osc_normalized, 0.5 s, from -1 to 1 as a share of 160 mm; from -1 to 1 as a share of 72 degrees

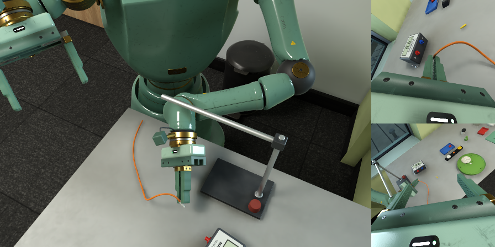R 477 -284 351, 74 29 -60, 35 -94 -2, 110. L 593 -70 61, 87 -17 -46, -46 -57 -68, 4. Camera 917 -135 772, -60 13 -79, 21 98 0

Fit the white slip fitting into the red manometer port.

[0.000, 0.000, 0.000, 0.000, 0.000, 0.000, -1.00, 0.202, 0.021, -0.037, 0.502, -0.057, -0.124, 0.95]
